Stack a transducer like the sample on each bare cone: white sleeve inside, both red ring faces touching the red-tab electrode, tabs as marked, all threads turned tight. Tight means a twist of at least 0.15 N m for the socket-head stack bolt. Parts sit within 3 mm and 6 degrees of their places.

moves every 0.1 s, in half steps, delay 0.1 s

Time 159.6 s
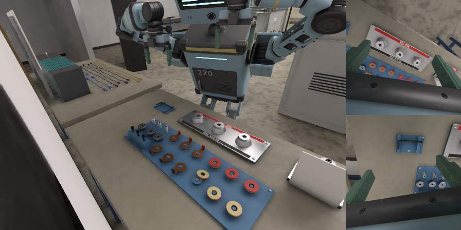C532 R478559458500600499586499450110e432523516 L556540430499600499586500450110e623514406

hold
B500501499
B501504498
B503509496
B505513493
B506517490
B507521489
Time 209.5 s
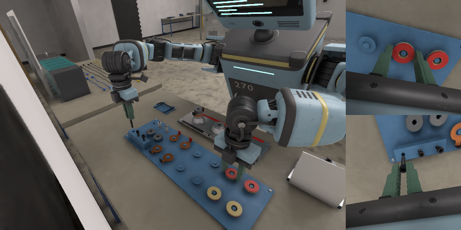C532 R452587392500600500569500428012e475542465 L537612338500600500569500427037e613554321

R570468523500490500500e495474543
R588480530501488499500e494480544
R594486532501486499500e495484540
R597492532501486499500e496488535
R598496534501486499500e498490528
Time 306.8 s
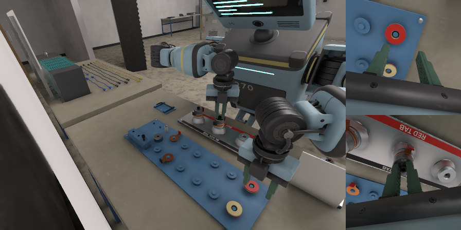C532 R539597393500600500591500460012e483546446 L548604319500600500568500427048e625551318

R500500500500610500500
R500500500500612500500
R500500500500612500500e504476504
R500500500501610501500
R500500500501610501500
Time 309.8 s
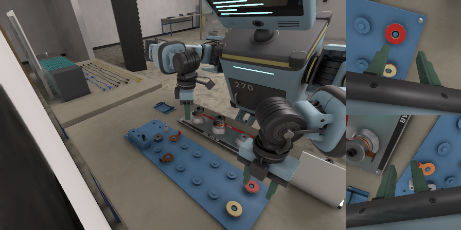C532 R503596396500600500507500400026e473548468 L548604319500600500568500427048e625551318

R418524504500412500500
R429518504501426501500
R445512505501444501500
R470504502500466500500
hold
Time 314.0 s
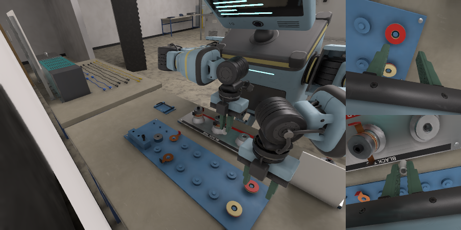C532 R545598372500600501568500427013e496546431 L548604319500600500568500427048e624551318

R560500475e543494464
R531502488
hold
R500500500
hold
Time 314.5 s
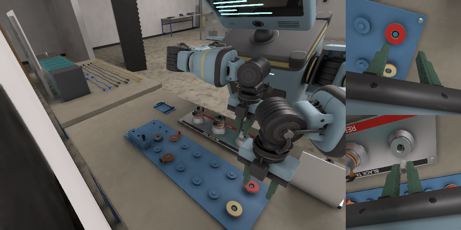C532 R553598369500600500568500427013e502546426 L548604319500600500568500427048e624551318

hold
R506502506
R513506512
R516508515
R516506515
R513506512
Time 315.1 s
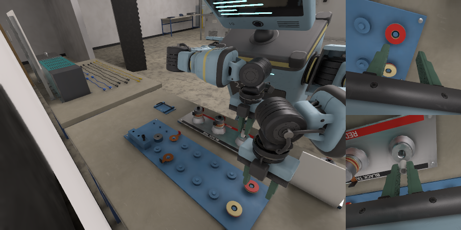C532 R556599371500600500568500427013e502546426 L548604319500600500568500427048e625551318

R509506508
R504506504
R501506501
R500506500
R500506500
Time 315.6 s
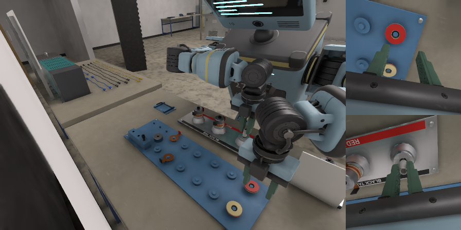C532 R558601373500600500568500427013e502547426 L548604319500600500568500427048e625551318

R500506500
R500506500
R500506500
R500506500
R500506500
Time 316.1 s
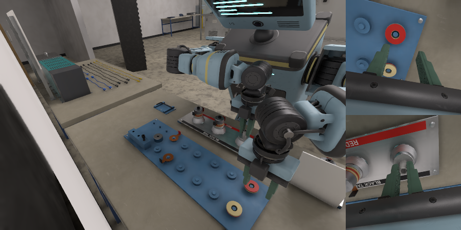C532 R558602373500600500568500427013e502548426 L548604319500600500568500427048e625551318

R500506500
R500504500
hold
hold
R500502500499500501513
hold
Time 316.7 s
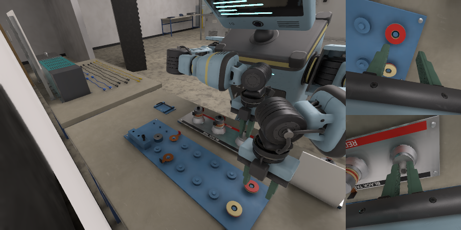C532 R558603373500600500568500427013e502548426 L548604319500600500568500427048e625551318

R500502500500500500500
hold
R500488500 L500500508
R500470500 L500500520
R487458502 L501500528
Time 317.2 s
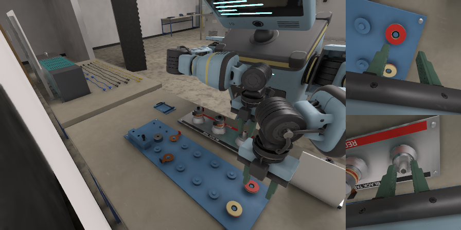C532 R558602373500600500568500427026e502547426 L548604320500600500568500427048e625551318

R463456506 L502500532
R437466511500500500522 L500500525
R414482514 L499500513
R401498516
R398508516
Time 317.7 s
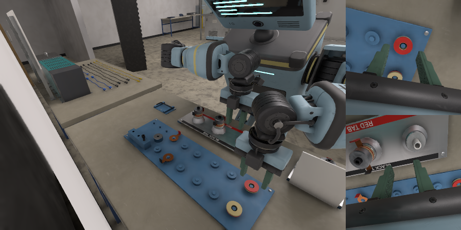C532 R543593375500600499568500427048e492545436 L548604326500600500568500427048e624551318

R398514516
R400516517e458510552
R400520517501502501500e464510552
R401522516e467514552
R404524516 L500500500
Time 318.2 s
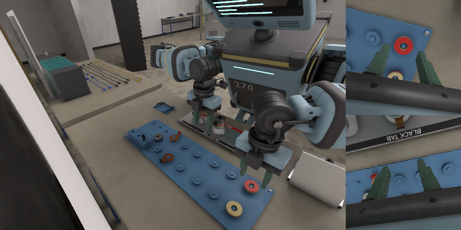C532 R518597380500600500568500427048e482547448 L548604326500600500568500427048e624551318

R405522514500500500500
R417524514
R435520510
R461512506
R483504503
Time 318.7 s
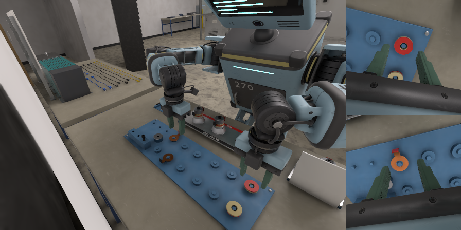C532 R494603383500600500568500426048e476552458 L548604326500600500568500427048e624551318

hold
hold
R501528499 L500520500
R501550499 L501538499
R500544500 L501538499
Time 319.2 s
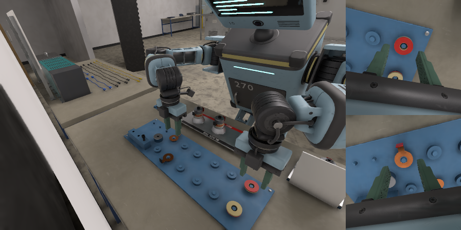C532 R492607384500600500568500426048e476556459 L548607326500600500568500427048e624553318

R500522500 L500524500
R500512500 L500514500
L500508500
R500502500
hold
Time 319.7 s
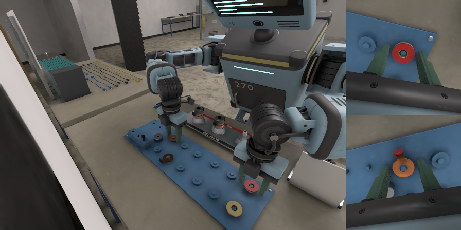C532 R492612384500600500568500426048e475557459 L548612326500600500568500427048e624555318

R500500500500500500485 L500500500500500500484
hold
hold
hold
hold
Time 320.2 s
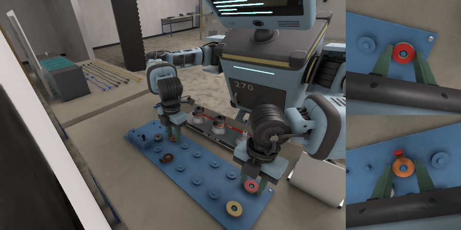C532 R492612384500600500568500426037e475557459 L548612326500600500568500427037e624555318

R500500500500500500495 L500500500500500500494
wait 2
L500482500
L502462507
L505454530e500470503
L507454556
L508462578
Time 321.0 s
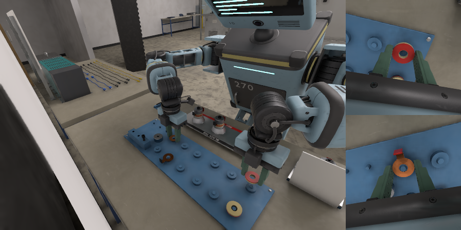C532 R492612384500600500568500426037e475557459 L549604330500600500568500427037e625552318

L511474589
L512480592
L513486593
L513490593e475484509
L510492588e469482512
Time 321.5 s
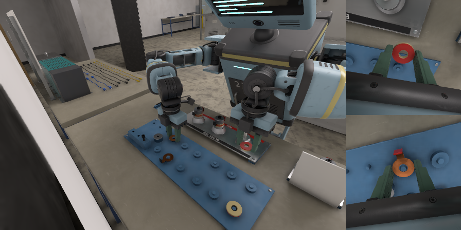C532 R492612384500600500568500426037e476557459 L552598355500600499568500427037e621547320

L508496572e473484510
Re500496500 L507498551
L505500527
hold
L500500500
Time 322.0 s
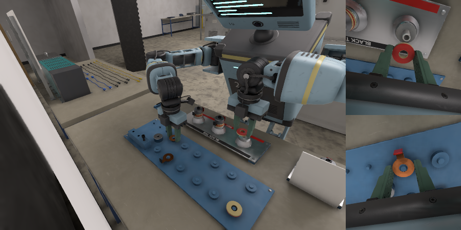C532 R492612384500600500568500426037e475557459 L554598369500600500568500427037e615543322

hold
L501500501
L507502507
L513502512
L514502514
L516504512
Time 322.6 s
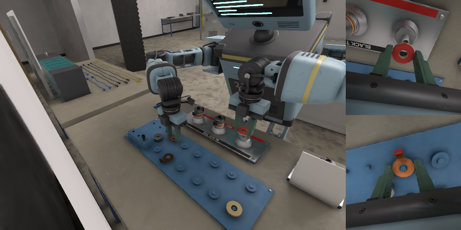C532 R492612384500600500568500426037e475557459 L556598371500600500568500427037e615543322

L513504510
L509504508
L504504507
L501506501
L500510500
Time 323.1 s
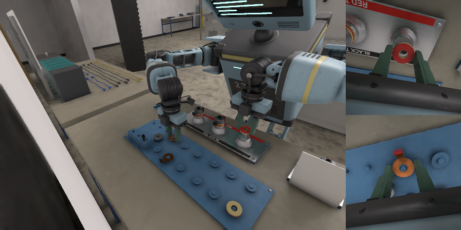C532 R492612384500600500568500426037e475557459 L558599373500600500568500427037e615544322

L500512500
L500520500
L500528500
L500524500
L500514500
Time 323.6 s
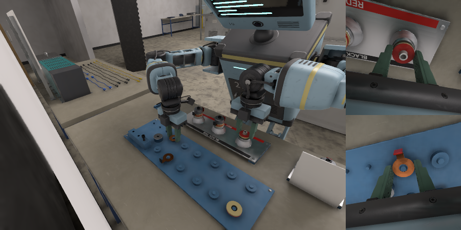C532 R492612384500600500568500426037e475557459 L558605373500600500568500427037e615547321

hold
hold
L500502500500500500511
hold
hold
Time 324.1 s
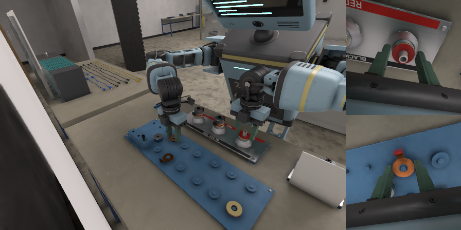C532 R492612384500600500568500426037e475557459 L558606373500600500568500427048e615548321

hold
L500496500
L499480499
R500498500 L497464492
R503480500 L485462466
R510460498 L475468440
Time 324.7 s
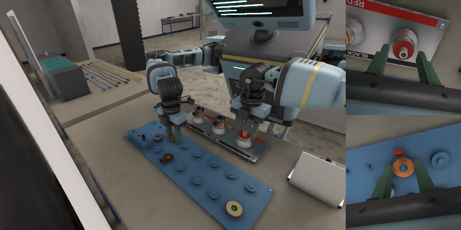C532 R492612384500600500568500426037e475557459 L557602372500600500568500427048e615546321

R535450492 L466484420e520498494
R563452486 L463498412e513504496
R585462482 L462506407e506508497
R597474480 L462510407
R601484478 L462512410
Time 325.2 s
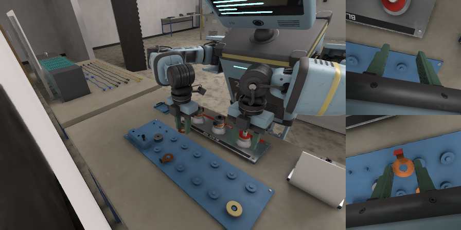C532 R507600381499600500568500426037e480550450 L548598349500600500568500427048e619547320

R601486478 L462514410
R603492480500498500500e540488444 L460518409
R603496480e544486445 L462518410e475508506
R600498480e547490445 L462516413
R594498480e549494447 L463514417
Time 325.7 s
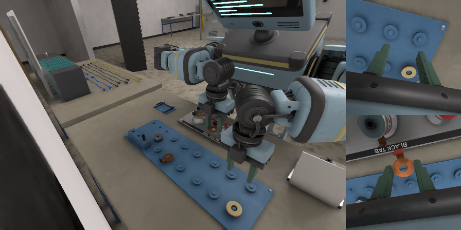C532 R535598375499600500568501427037e492547435 L537602324500600501568500427048e613550322

R579500484e544494457 L469514434
R559500488 L477506452
R531500494 L488504475
L496502493
hold
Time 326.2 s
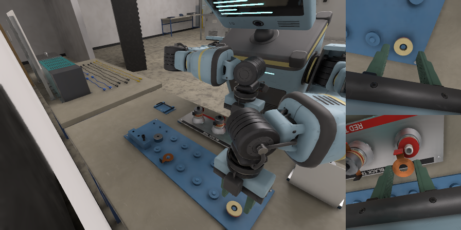C532 R551598371499600500568501427037e499546428 L532604311500600500568500427048e607552324

hold
R510502501 L500518500
R521504504 L500536500
R526504505 L500538500
R523504505 L499524499
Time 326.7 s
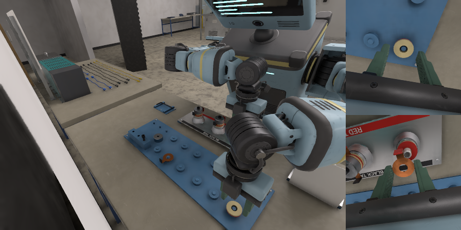C532 R554598372499600500568501427037e501546427 L531609311500600500568500427048e607555323

R518504504499498499500 L500514500
R514504503 L500508500500500500484
R507504501
R503506500
R500510500
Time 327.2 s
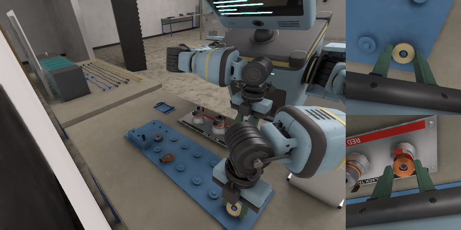C532 R558599373500600500569500428037e502547426 L531612311500600500568500427038e607556323

R500512500
R500514500 L500500500500500500494
R500514500
R500512500
R500510500
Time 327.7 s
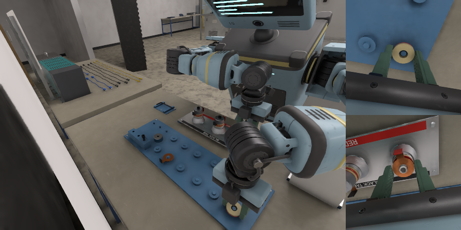C532 R558603373500600500569500428037e502548426 L531612311500600500568500427037e607556323

hold
hold
hold
R499500499500500500511
hold
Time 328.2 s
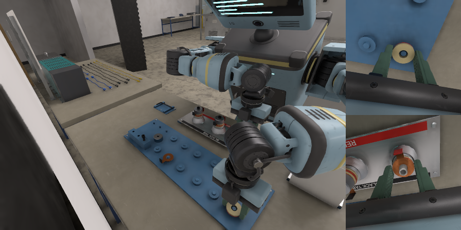C532 R558604373500600500569500428037e502549426 L531612311500600500568500427037e607556323

hold
hold
hold
hold
R497480500
R490462499
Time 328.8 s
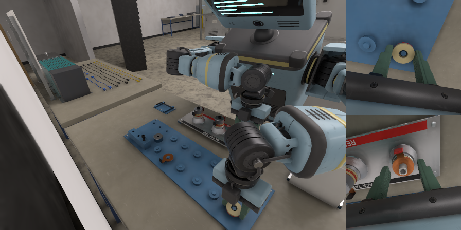C532 R557602373500600500569500428048e501548426 L531612311500600500568500427037e607556323

R460460492
R428472486
R406486479
R399500478 L499496501
R398508479501502501500 L501478501
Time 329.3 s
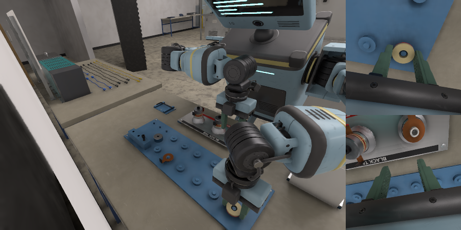C532 R538596369500600500569500428048e495547432 L531612311500600500568500427037e607556323

R399512481 L503458508
R401514479 L513444532
R399516478500500500500 L522444560e530466492
R401518479e489506512 L531456583e532466490
R399518481e493504507 L537472597
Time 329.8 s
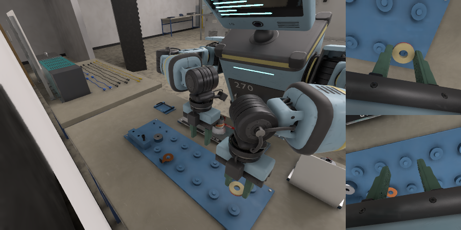C532 R511600363500600501568500427048e490551437 L536599323500600499568500427037e613549322

R401514479e499508499 L539482601
R408520480 L540494603
R425512483 L540496603
R446506487 L539498604
R472502492 L539502604
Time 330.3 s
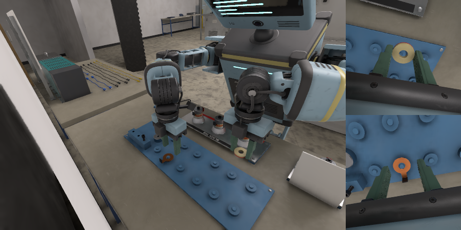C532 R488603358500600500568500427048e491553435 L546597350500600499568500427037e617546321

R491502497 L537504600e489488506
L531504583
L524502559
R500500500 L512502531
hold
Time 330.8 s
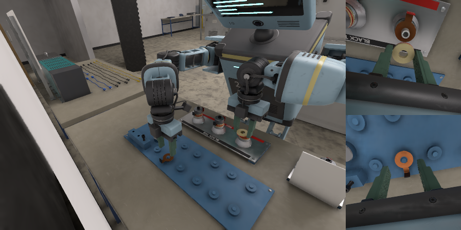C532 R487604358500600500568500427048e491553435 L553597368500600499568500427037e615544322

L500500503
hold
R500504500 L501500501
R501526499500502500500 L506502506
R501546499 L512504511
R500542500 L516504515
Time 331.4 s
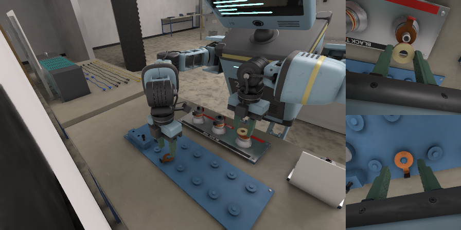C532 R487607358500600500568500426048e491556435 L554598370500600500568500427037e615544322

R500522500 L516504515
R501510501 L513502512
R500506500500500500485 L510502507
L504504504
L501508501
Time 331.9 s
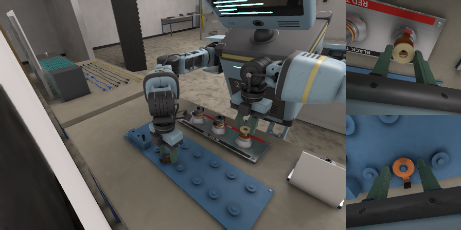C532 R487612358500600500568500426038e490558435 L558599373500600500568500427037e615544322

L500510500
L500510500
R500500500500500500495 L500514500
L500516500
L500514500
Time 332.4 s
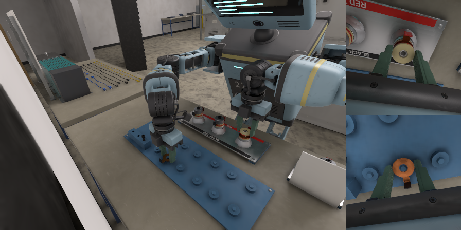C532 R487612358500600500568500426037e490558435 L558602373500600500568500427037e615546321

L500510500
hold
L500502500
hold
hold
L500502500500500500511
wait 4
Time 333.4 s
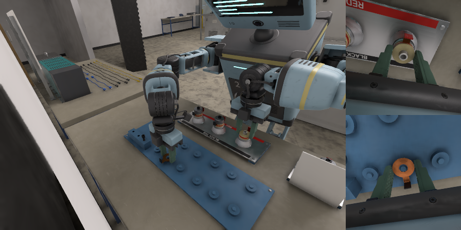C532 R487612358500600500568500426037e490558435 L558604373500600500568500427037e615547321

hold
hold
hold
R503490500 L500486500
R504472501 L501464499
R521460504 L501442487e518464501
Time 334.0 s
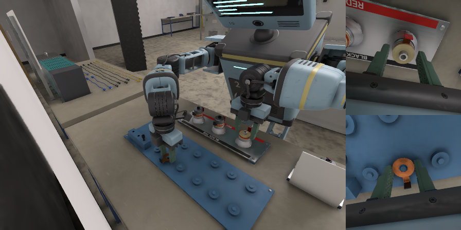C532 R488611358500600500568500426037e490556435 L558602373500600500568500427048e615545322

R550460509 L502424469
R574466513 L506416448
R587474514 L510422429
R594482515 L511434414
R596484515 L512444406
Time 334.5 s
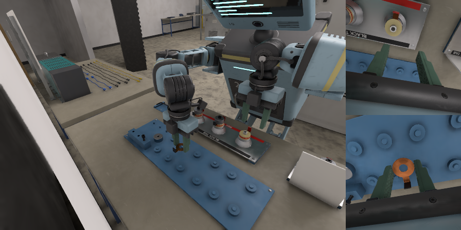C532 R502602361499600500568500426037e490552436 L559583362500600500568500427048e624538321

R596488515 L512452401500500500500
R596490515e517484486 L514462399e540496496
R598490517500498500500 L511472408
R598492517 L509484428
R595496517 L506494453
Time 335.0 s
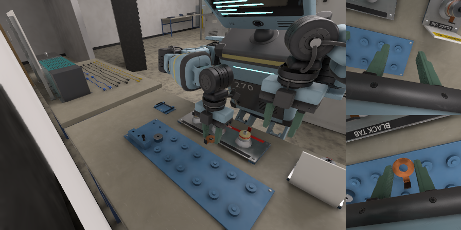C532 R531599365499600500568501427037e495548432 L563571335500600501568501427048e636538320

R592494514 L501498479
R581496514
R564498512
R540498508 L500500500
R517500503 L500500500
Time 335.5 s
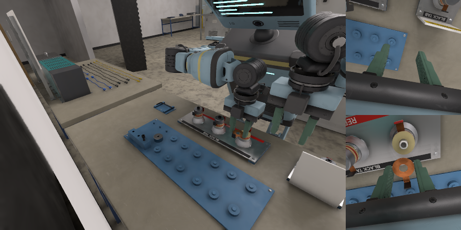C532 R552598369499600500568501427037e502547426 L563570330500600500568500427048e636538319

hold
hold
hold
hold
R506500506
R513502512
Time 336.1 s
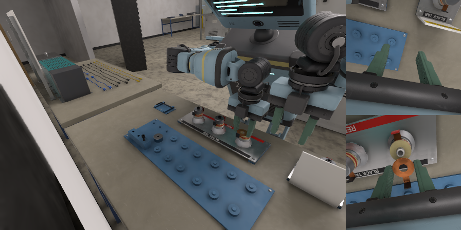C532 R553598369500600500568500427037e502547426 L563570330500600500568500427048e636538319

R516504515
R516504515
R514504511
R510504507
R504506504
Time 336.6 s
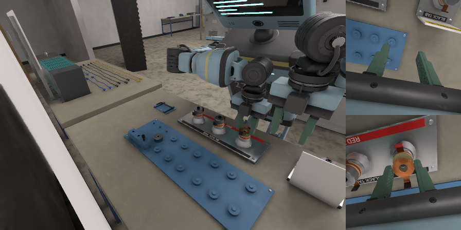C532 R557599372499600500568500427037e502547426 L563570330500600500568500427048e636538319

R501506501
R500508500
R500510500
R500510500
R500510500
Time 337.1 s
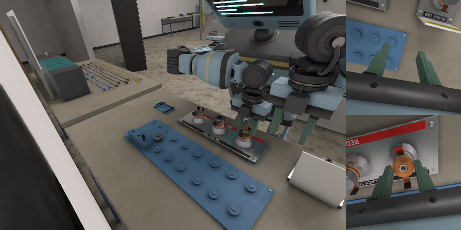C532 R558601373499600500568500427037e502548425 L563570330500600500568500427048e636538319

hold
hold
hold
R500500500500500500511
hold
hold
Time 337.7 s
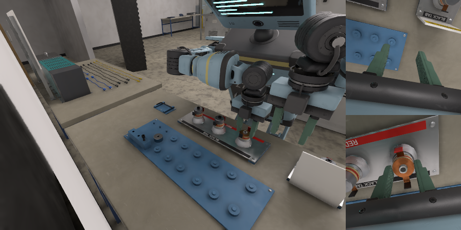C532 R558602373500600500568500427039e502549425 L563570330500600500568500427048e636538319

hold
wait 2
R497480500
R489462503
R458462506
R425474511
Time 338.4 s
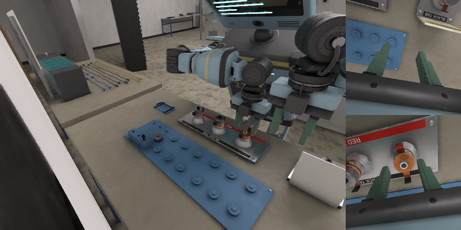C532 R557598373500600500568500427048e501547426 L564570330500600500568500427048e636538319

R407488513
R401498516500500500497e447502555
R398506516e449506556
R398510516e454508556
R398514516e460512553
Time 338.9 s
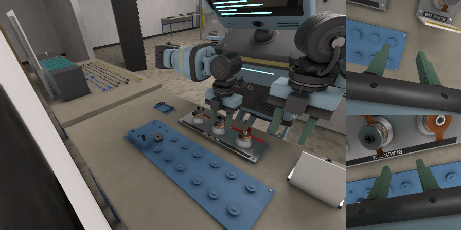C532 R530595377500600500568500427045e486547442 L564570330500600500568500427048e636538319

R400514515e464512552
R400514515
R398516516
R398518516
R401518516
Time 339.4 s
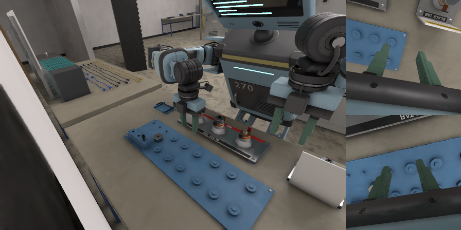C532 R502599381500600500568500427045e477551455 L564570330500600500568500427048e636539319

R403516514500500500500
R407516513
R424512510
R445506508
R470502505
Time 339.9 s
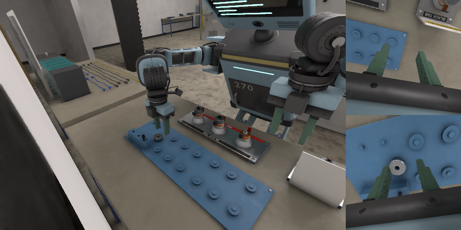C532 R479603385500600500568500427045e474554462 L563570330500600500568500427048e636539319

hold
hold
hold
R500520500
R501538499
